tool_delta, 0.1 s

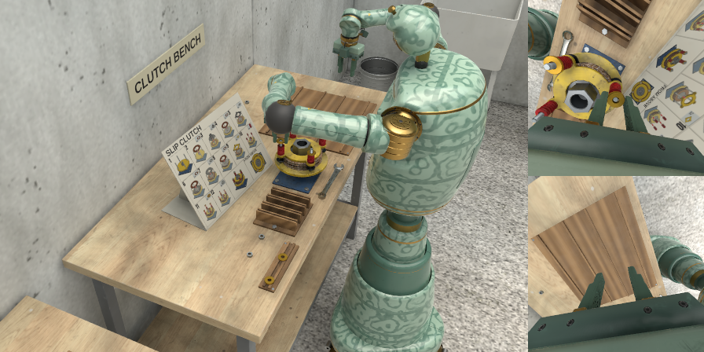R 317 1056 1946, 0 100 0, 81 0 -58, 43. L 51 1107 1560, 0 100 0, -99 0 16, 29. Base. Camera 1273, 0 63 78, 100 1 0

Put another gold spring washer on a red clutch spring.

R500500500 L499500511500500500471 B500500500
